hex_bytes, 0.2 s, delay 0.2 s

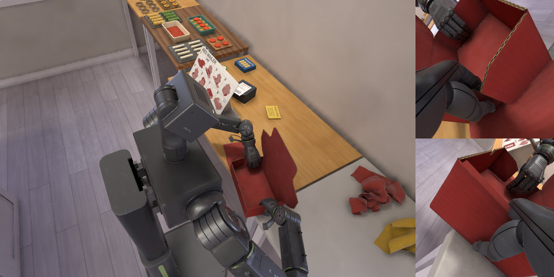R 258 1045 459, -1 100 7, -29 -7 96, 5, tips 13 30 104, 17 48 104, 4 47 104, -10 46 101, -23 49 92. L 220 1042 703, 9 100 2, -27 0 96, 0, tips 12 -33 104, 17 -42 104, 2 -44 105, -10 -46 101, -24 -47 92. Base. Camera 1884, 1 77 64, 100 -1 0

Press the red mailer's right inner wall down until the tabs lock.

7D382B7458AF7D77E6FFF8027EF8028028178017FF8148008008008008008008007EE7E77D48117D4823FFF800800800800800800800800800800800800800800800800800800
